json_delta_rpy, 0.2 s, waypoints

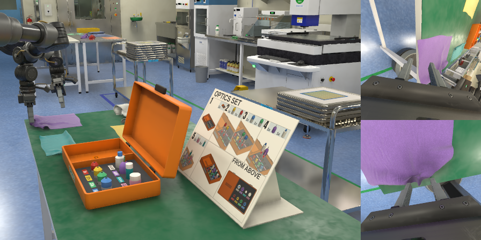R 385 88 38, 0 0 -100, -38 -92 0, 48. L 606 197 51, -29 -62 -73, -46 -58 68, 41. Base. Camera -403 -1617 543, 69 67 -28, 69 -72 0

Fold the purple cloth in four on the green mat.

{"right": {"position": {"x": 3.6, "y": -6.3, "z": 18.8}, "rotation": {"roll": 0.0, "pitch": 0.0, "yaw": -0.5}, "grip": 0.43}, "left": {"position": {"x": 0.0, "y": -4.8, "z": 5.4}, "rotation": {"roll": 2.3, "pitch": -5.6, "yaw": -6.1}, "grip": 0.42}}
